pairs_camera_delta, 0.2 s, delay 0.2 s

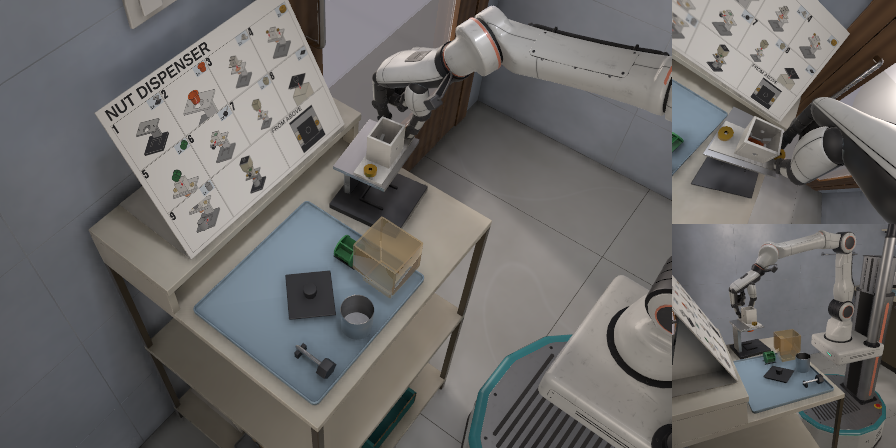R 117 -182 1342, 1 59 81, -76 -52 39, 7, tips 17 46 177, 25 85 179, 10 63 99, -14 59 88, -31 58 79. Camera 1138, 0 -59 -81

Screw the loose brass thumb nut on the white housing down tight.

position x=+0 y=+0 z=-1 rotation rx=+0.0 ry=+0.1 rz=+0.0 grip=+6 thumb thumb_x=+6 thumb_y=-5 thumb_z=+0 index index_x=-4 index_y=+5 index_z=+0 middle middle_x=+0 middle_y=+0 middle_z=+0 ring ring_x=+0 ring_y=+0 ring_z=-1 little little_x=+0 little_y=+0 little_z=+0
